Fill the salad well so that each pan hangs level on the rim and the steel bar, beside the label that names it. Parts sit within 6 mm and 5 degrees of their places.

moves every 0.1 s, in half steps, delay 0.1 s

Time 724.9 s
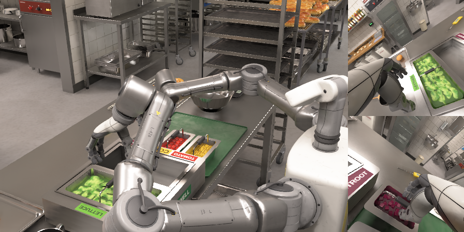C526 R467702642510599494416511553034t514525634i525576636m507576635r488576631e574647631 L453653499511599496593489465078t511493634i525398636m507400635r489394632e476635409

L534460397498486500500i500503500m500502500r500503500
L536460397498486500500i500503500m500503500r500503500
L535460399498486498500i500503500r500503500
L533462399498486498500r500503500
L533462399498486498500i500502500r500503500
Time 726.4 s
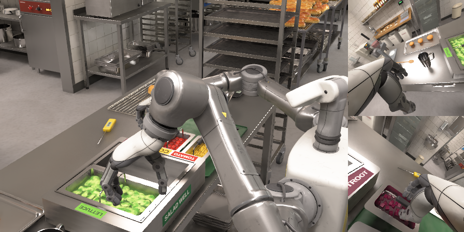C526 R467703642510599494416511553034t514525634i525576636m507576635r488576631e574648631 L477625422513599501599487500075t511494634i525404636m506403636r489403632e539625365

hold
hold
hold
hold
hold
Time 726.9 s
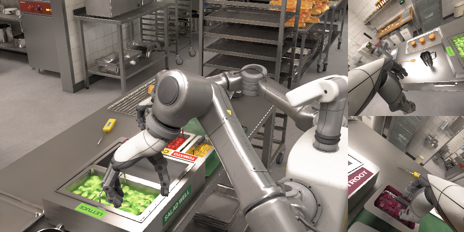C526 R467703642510599494416511553034t514525634i525576636m507576635r488576631e573648631 L477624420512599500599488501075t511494634i525404636m506403636r489403632e543623365

hold
hold
L504498502
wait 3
Rt502512501i502494501m500494501
Rt503517499i501487497m500488496
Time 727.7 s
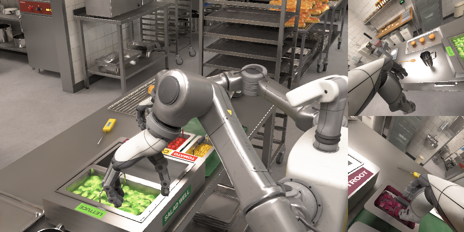C526 R467703642510599494416511553034t514525634i525576636m507576635r488576631e574648631 L477624420512599500599488501075t511494634i525404636m506403636r489403632e543623365

Rt503519498i500487497m500488496
Rt504521495i498488496m499488495
Rt504522493i498488495m499489494
Rt505525491m499489494
Rt505526490m500489494
hold
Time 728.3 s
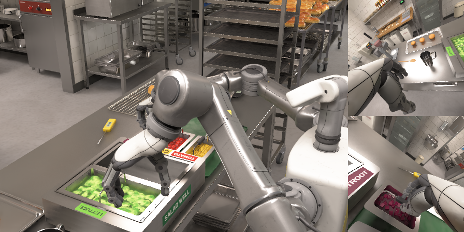C526 R467703642510599494416511553008t517540635i526565633m506565632r488576631e574648631 L477624420512599500599488501075t511494634i525404636m506403636r489403632e543623365

hold
hold
hold
R502498502
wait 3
R502492500
R502484500
R502474500
R504468500 L506498499
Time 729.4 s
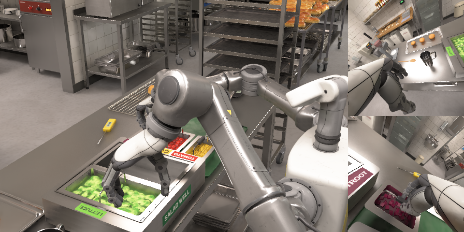C526 R466702642510599494416511553008t517541635i526565634m507565632r488576631e573647631 L477624420512599500599488501075t511494634i525404636m506403636r489403632e543623365

R504468500
R504474500
R502484500
R502490500
hold
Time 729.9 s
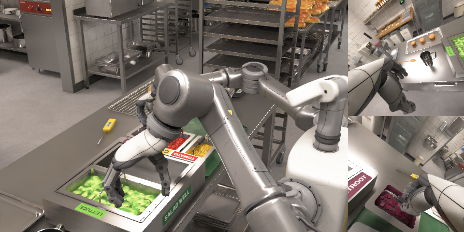C526 R467697643510599494416511553008t517541635i526565634m507565632r488576631e573645631 L477624420512599500599488501075t511494634i525404636m506403636r489403632e543623365

hold
hold
hold
hold
R504494498
hold
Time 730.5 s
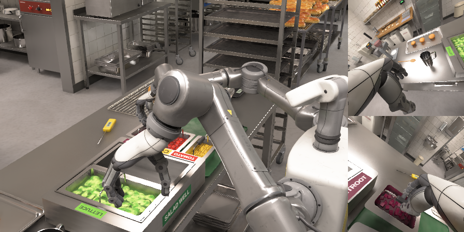C526 R466696643510599494416511553008t517541635i526565634m507565632r488576631e573645631 L477624420512599500599488501075t511494634i525404636m506403636r489403632e543623365

hold
hold
R504482500
R504466500e497482494
R504444500e495470489
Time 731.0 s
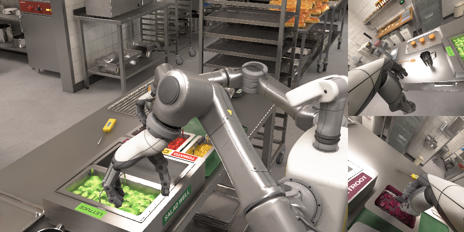C526 R467696642510599494416511553008t517541635i526565634m507565632r488576631e573644631 L477624420512599500599488501075t511494634i525404636m506403636r489403632e543623365

R504426500e493468487
R504404498e490460483
R501396492e486456477
R491412467e475460470
R478434438498498500500e465470465
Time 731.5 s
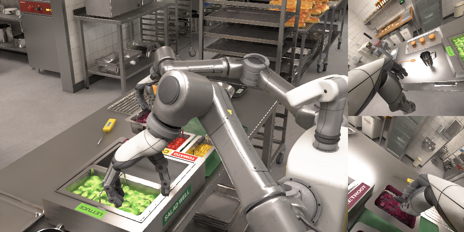C526 R467676642509599494416511553008t517541635i526565634m507565632r488576631e573635628 L477624420512599500599488501075t511494634i525404636m506403636r489403632e543623365

R466464415e459480462
R463486404500496500500e455492464
R463500400e453496462
R463498400500496500500e452494455
R463498400e450496451
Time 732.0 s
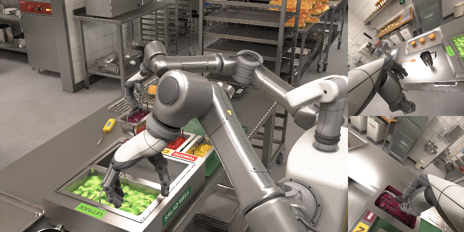C526 R457669621510599494415512551008t517541635i526565633m507565632r488576631e563630619 L477624420512599500599488501075t511494634i525404636m506403636r489403632e543623365

R463498400500498500500e449496447
R463498400500498500500e447498443
R465498404500496500500e449502441
R468502413e455504444
R474506429e462506452
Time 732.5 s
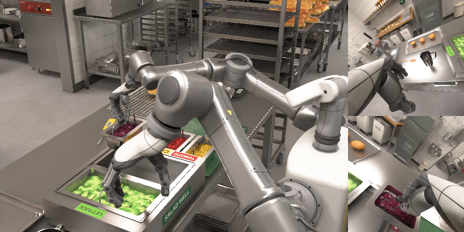C526 R447670595511599494413512548008t517541635i526565633m507565632r488576631e551629606 L477624420512599500599488501075t511494634i525404636m506403636r489403632e543623365

R484512452500498502500e471508467
R493514471
R499512488
R502506496
R504502498
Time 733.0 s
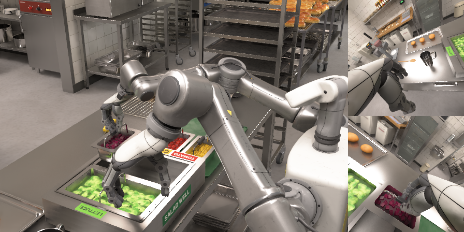C526 R441674583511599494413512547008t517541635i526565633m507565632r488576631e545630599 L477624420512599500599488501075t511494634i525404636m506403636r489403632e543623365

hold
R504496500
hold
hold
hold
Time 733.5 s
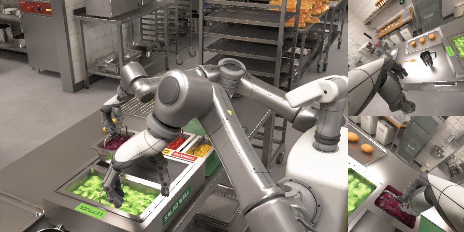C526 R441675583510599494413512547008t517541635i526565633m507565632r488576631e545631599 L477624420512599500599488501075t511494634i525404636m506403636r489403632e543623365

L504498500
R504496500
R504504500
R504516500
R506530501498500500500
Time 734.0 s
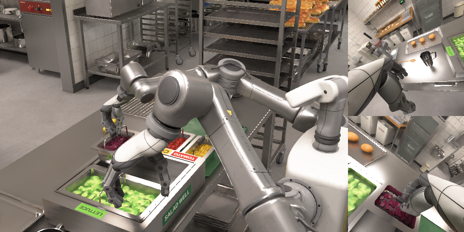C526 R441675583510599494413512547008t517541635i526565633m507565632r488576631e545631599 L477624420512599500599488501075t511494634i525404636m506403636r489403632e543623365

R506540501
R506546501
R504544500500500500500
R504534500
R504524500e494510497
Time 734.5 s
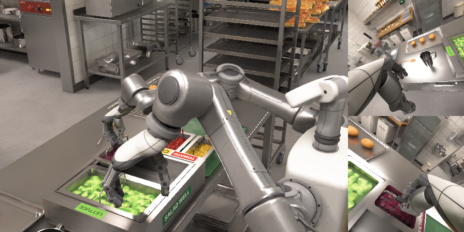C526 R442687583511599494413513547008t517541635i526565633m507565632r488576631e545637602 L477624420512599500599488501075t511494634i525404636m506403636r489403632e543623365

R504514500
R504510500
R502506502
R500502502
R502498502
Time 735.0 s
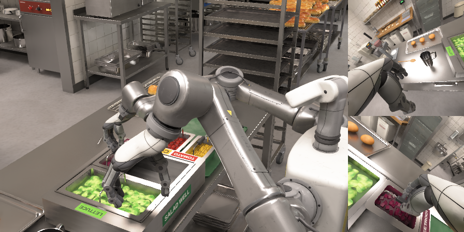C526 R442692583511599493413513547008t517541635i526565633m507565632r488576631e545640603 L477624420512599500599488501075t511494634i525404636m506403636r489403632e543623365

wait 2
R504498500t503513496i499494498m500494498
Rt500499500i500499500m500499500
Ri500501500m500501500r500501500
R504496500
R504484500t500500499i500501500m500501500r500502500
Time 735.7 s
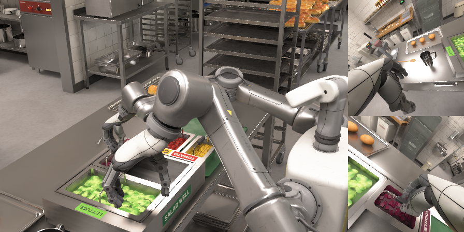C526 R441693583511599494413513547012t516538635i526567634m507566633r488577632e545640603 L477624420512599500599488501075t511494634i525404636m506403636r489403632e543623365

R506466501i500501500m500501500r500502500
R513444507t499495499i500505500m500505500r500505500
R526434518t498488500i500510501m500511501r500508500
R551448541t498487500i499511501m500511502r500506500
R573476561i499507501m500507502r500503500e560480564
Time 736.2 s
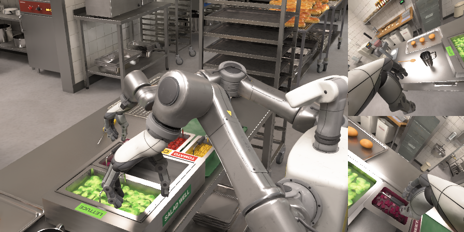C526 R445681586511599494413512547027t515531634i526574634m507574633r488584632e547635604 L477624420512599500599488501075t511494634i525404636m506403636r489403632e543623365

R586494572i499502501m500502502r500499500e574484573
R588498574t500499500m500499501r500498500
R588496572500502500500i500498500m500498500r500497500
R588496570i500498500m500497500r500497500
R588496570i500498500r500497500
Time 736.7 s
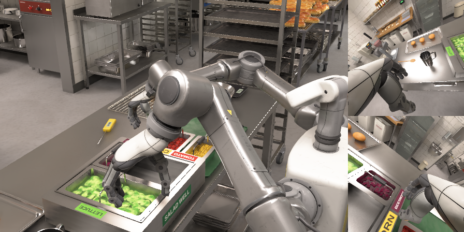C526 R466680604509599494413511548036t514525634i525578635m507577635r488583632e567631622 L477624420512599500599488501075t511494634i525404636m506403636r489403632e543623365

R588500570r500497500e584498548
R588502572500500498500r500497500e587498542
R586508570r500497500e585504538
R577528563r500497500e575516533
R562548552e564526528
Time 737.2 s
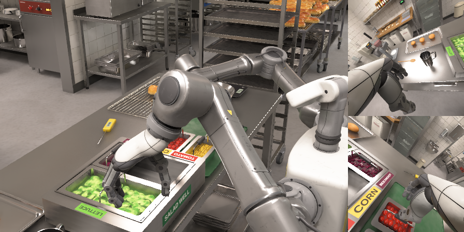C526 R488681622509599495413511548035t514525634i525576635m507576635r488578632e590632635 L477624420512599500599488501075t511494634i525404636m506403636r489403632e543623365

R541562534e538530520
R521558516500500500500e517526512
R508540505
R504522500
R504510498
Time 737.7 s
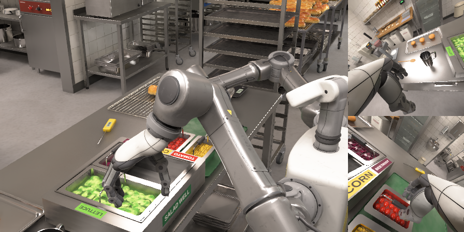C526 R495694628510599495413511548035t514525634i525576635m507576635r488577632e600638640 L477624420512599500599488501075t511494634i525404636m506403636r489403632e543623365

hold
R502500500
hold
hold
hold
R502506500
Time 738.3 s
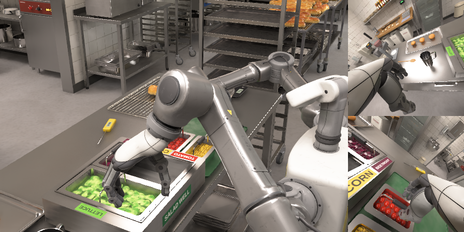C526 R495695628510599494413511548035t514525634i525576635m507576635r488577632e600638640 L477624420512599500599488501075t511494634i525404636m506403636r489403632e543623365

R502516500
R502526502
R502530502500502500500
R502526502
R504520500500500500500
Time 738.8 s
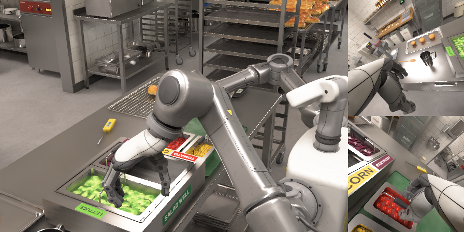C526 R495700628510599495413511549035t514525634i525576635m507576635r488577632e600641640 L477624420512599500599488501075t511494634i525404636m506403636r489403632e543623365

hold
hold
R502498500
hold
hold
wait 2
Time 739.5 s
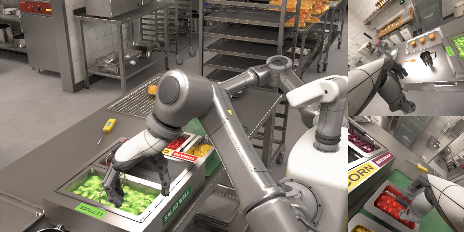C526 R495703628510599495413511548035t514525634i525576635m507576635r488577632e600642641 L477624420512599500599488501075t511494634i525404636m506403636r489403632e543623365

R502500500
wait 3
Rt502512501i502494501m500494501
Rt503518499i501487497m499488496
Rt503519498i500487497m499488496
Rt504521495i498488496m499488495
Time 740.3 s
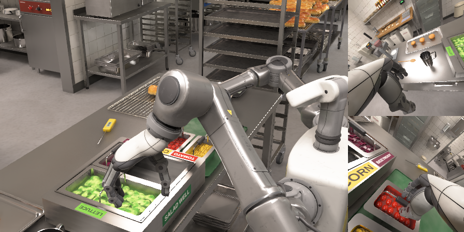C526 R495703628510599495413511548020t516534635i526570636m507570635r488577632e599643641 L477624420512599500599488501075t511494634i525404636m506403636r489403632e543623365

Rt505524492i498488495m500489494
Rt505525491m500489494
Rt505526490i498489495
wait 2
R502490500
R502484500
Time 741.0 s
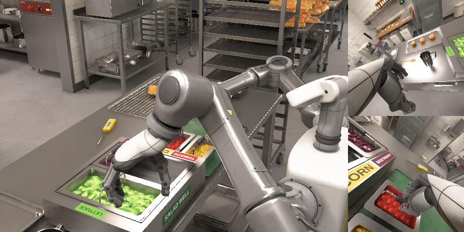C526 R495703628510599494413511548008t517540635i526565633m506564632r488577632e599643641 L477624420512599500599488501075t511494634i525404636m506403636r489403632e543623365

R502474500
R502468498
R502468498
R502476500
R502486500
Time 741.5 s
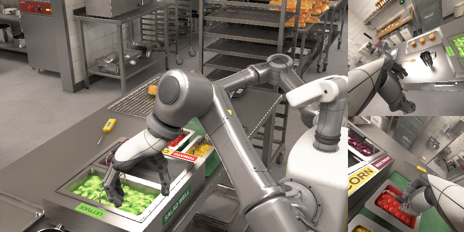C526 R495698628510599494413511549008t517540635i526565633m506565632r488577632e600640640 L477624420512599500599488501075t511494634i525404636m506403636r489403632e543623365

R502492500
hold
hold
R504494498
hold
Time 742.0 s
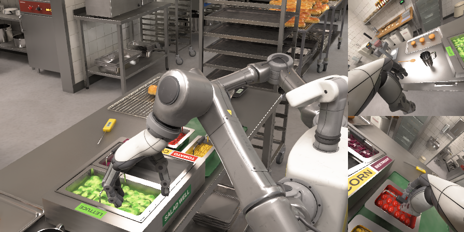C526 R495697628510599494413511549008t517540635i526565633m506565632r488577632e600640640 L477624420512599500599488501075t511494634i525404636m506403636r489403632e543623365

R502486500
R502474500
R502454498e499476494
R504430498e499464490
R504408496e499458488
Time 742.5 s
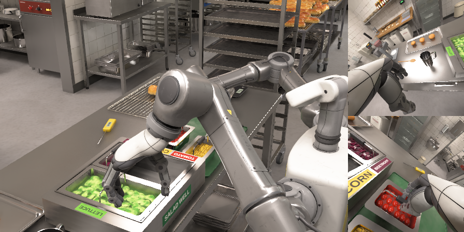C526 R495693628510599494413511548008t517540635i526565633m506565632r488577632e600637640 L477624420512599500599488501075t511494634i525404636m506403636r489403632e543623365

R503394492e495456486
R501404470e488458483
R496432435e476464480
R495462405e464472479
R492484391e458482480
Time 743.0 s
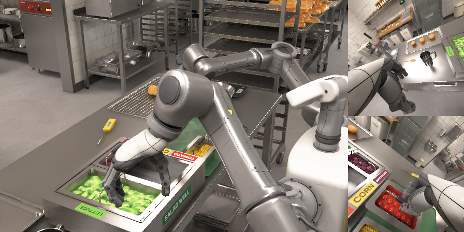C526 R495671622510599494413511549008t517540635i526565633m506565632r488577632e599627636 L478624420512599500599488501075t511494634i525404636m506403636r489403632e543623365

R494496389498498498500e454484478
R494500389e450484475
R494498387e446484471
R494498389e443484467
R494498389498498500500e441484462
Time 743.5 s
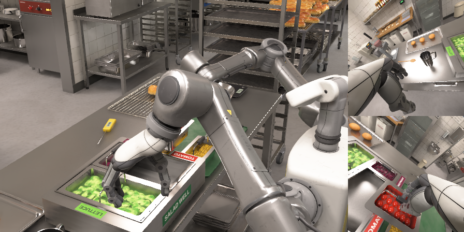C526 R492670593511599494413512548008t517540635i526565633m506565632r488577632e587622630 L477624420512599500599488501075t511494634i525404636m506403636r489403632e543623365

R494498389e440484458
R496500395e442486457
R497502405498500500500e446488457
R499506426e455492464
R501510448e466500475
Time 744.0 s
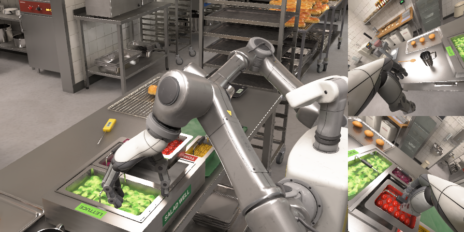C526 R489671565511599493413513547008t517540635i526565633m506565632r488577632e572618619 L477624420512599500599488501075t511494634i525404636m506403636r489403632e543624365

R501512472498500500500e479504486
R501510488
R502504496
R504500500
R504498500
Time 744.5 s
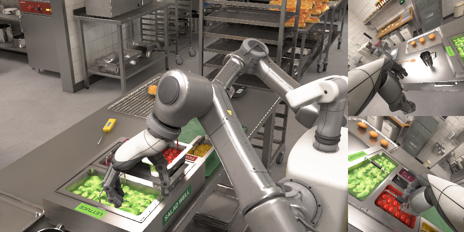C526 R489675557511599493413514547008t517540635i526565633m506565632r488577632e567618615 L477624420512599500599488501075t511494634i525404636m506403636r489403632e542623365

hold
hold
R504506500500498500500
R506516501
R506532501
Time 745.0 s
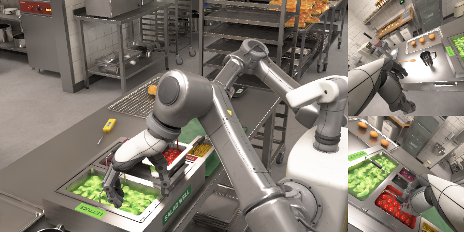C526 R489676556512599493413514547008t517540635i526565633m506565632r488577632e566619616 L477624420512599500599488501075t511494634i525404636m506403636r489403632e543623365

R504542500
R504548500
R504546500
R504536500
R504526500
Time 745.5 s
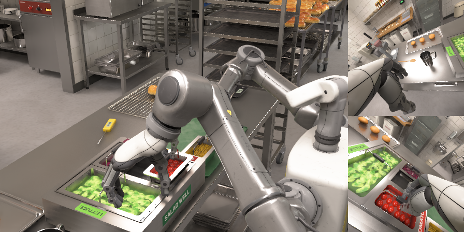C526 R489687557512599493412514546008t517540635i526565633m506565632r488577632e564625618 L477624420512599500599488501075t511494634i525404636m506403636r489403632e543623365

R504516500
R504512500
R506506499
R506502499
hold
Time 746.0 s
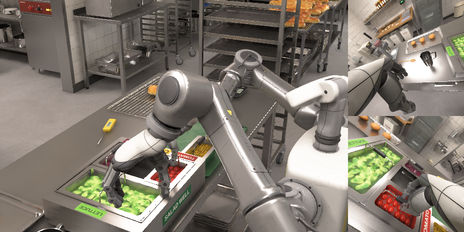C526 R489693556512599493412514546008t517540635i526565633m506565632r488577632e563629618 L477624420512599500599488501075t511494634i525404636m506403636r489403632e543623365

hold
R506502499t504519493i498491497m500492496
Rt501506498i499497499m500497499
Rt500499500i500501500m500500501
R506498501m499500500r500501500
R506486501t500499500m500500499r500502500e502486496
R506470501t500499500i501500500m500500499
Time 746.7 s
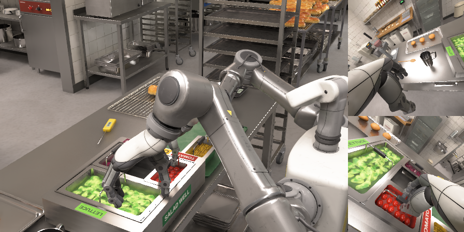C526 R490693556511599493412514546012t517539635i526568634m506567633r488577632e563629618 L477624420512599500599488501075t511494634i525404636m506403636r489403632e543623365

R507446507t500497500i500502500m500502500r500504500
R514434517t499492500i500508501m500508501r500506500
R528446547t498487499i499512501m500511502r500507500
R543472578i499509501m500509502r500504500
R550490593i499504501m500504502r500501500e582502552
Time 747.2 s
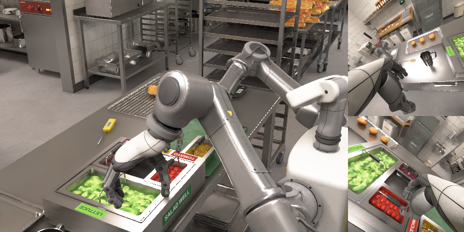C526 R493681563511599493412513546031t515530634i526577635m507576634r488585632e570622620 L477624420512599500599488501075t511494634i525404636m506403636r489403632e543623365

R554496595502502500500r500498500
R554496593i500499500m500499500
R552496591i500498500m500498500r500497500
R552498593502500500500i500497500m500498500r500497500
R552498593r500497500e592510528
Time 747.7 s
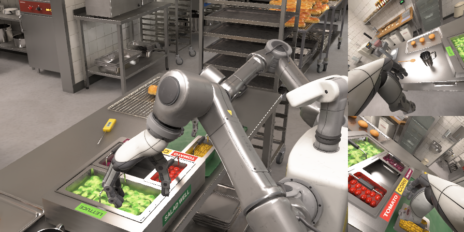C526 R507680587511599493413512547036t514525634i525578635m506577635r488583632e593624633 L477624420512599500599488501075t511494634i525404636m506403636r489403632e543623365

R552502593502502500500r500497500e590510522
R550508589r500497500e585512518
R543530578r500497500
R534552563r500497500
R522562540
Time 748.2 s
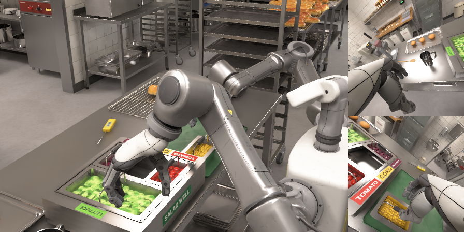C526 R519684610510599494413512548035t514525634i525576635m506576635r488578632e616628639 L478624420512599500599488501075t511494634i525404636m506403636r489403632e543623365

R512554517500502502500
R506536505
R504520500
R502508498
R502504498
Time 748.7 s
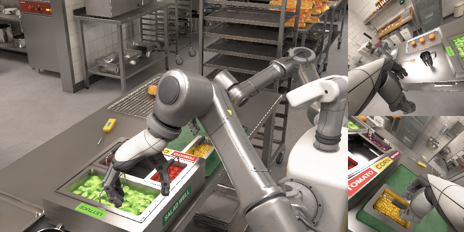C526 R521695614510599494413511548035t514525634i525576635m506576635r488577632e621635641 L477624420512599500599488501075t511494634i525404636m506403636r489403632e543623365

hold
hold
hold
R502506500502498500500
R502516500
R502526498
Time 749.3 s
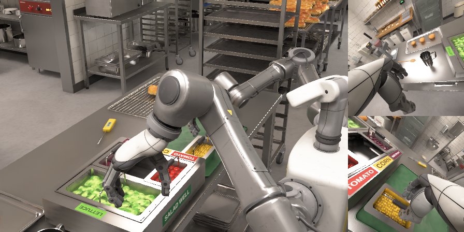C526 R521696614510599495413511548035t514525634i525576635m506576635r488576632e620635642 L477624420512599500599488501075t511494634i525404636m506403636r489403632e543623365

R502530498
R502528500
R504520500
R504510500
hold
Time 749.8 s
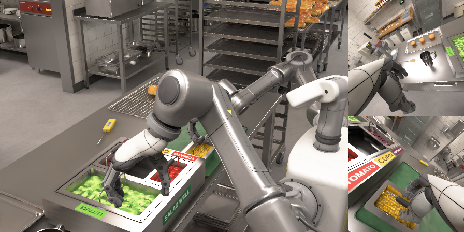C526 R521703614510599495413511548035t514525634i525576635m506576635r488576632e619639642 L477624420512599500599488501075t511494634i525404636m506403636r489403632e543623365

hold
hold
Rt502512501i502494501m501494501
Rt503516499i500487497m500488495
Rt503518498m500488495
Rt504520496i498488496m499488495
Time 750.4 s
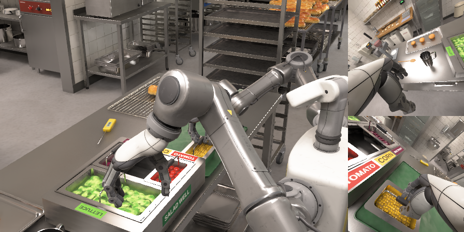C526 R521703614510599495413511548014t516537634i526567634m507568633r488576632e619639643 L477624420512599500599488501075t511494634i525404636m506403636r489403632e543623365

Rt504520494i498488495m499489495
Rt504523493m499489494
Rt505525491
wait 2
R502492500
R502484500
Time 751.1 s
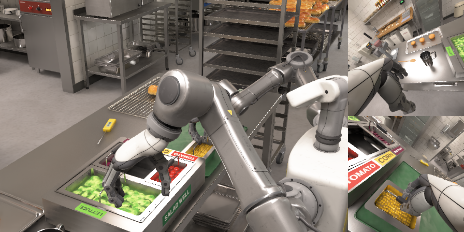C526 R521703614510599495413511548008t517540635i525565633m506565631r488576632e619639643 L478624420512599500599488501075t511494634i525404636m506403636r489403632e543623365

R502474500
R502470498
R502470498e500484496
R502476500e498486496
R502486500e496488496
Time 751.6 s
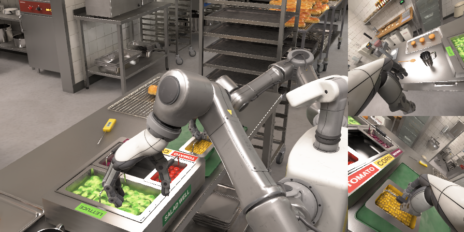C526 R521698614510599495413511548008t517540635i525565633m506565631r488576632e620637642 L477624420512599500599488501075t511494634i525404636m506403636r489403632e543623365

R500492500e494496497
hold
hold
R504494498
hold
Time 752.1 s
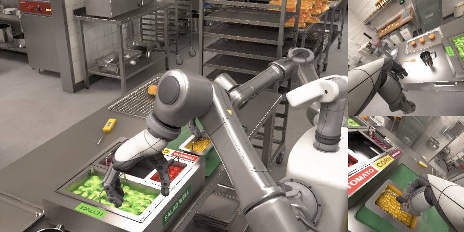C526 R520697614510599495413511548008t517540635i525565633m506565631r488576632e620635642 L477624420512599500599488501075t511494634i525404636m506403636r489403632e543623365

hold
hold
R502482500
R502464498
R502438498
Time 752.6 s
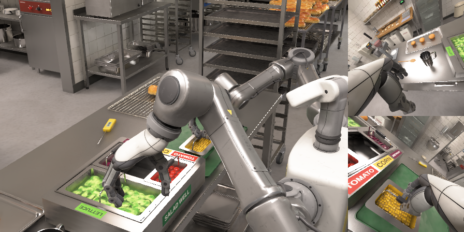C526 R521696614510599495413511548008t517540635i525565633m506565631r488576632e620635641 L477624420512599500599488501075t511494634i525404636m506403636r489403632e543623365

R502418498
R502398498
R500386498e498452482
R491386489e484450480
R476396478e462454480
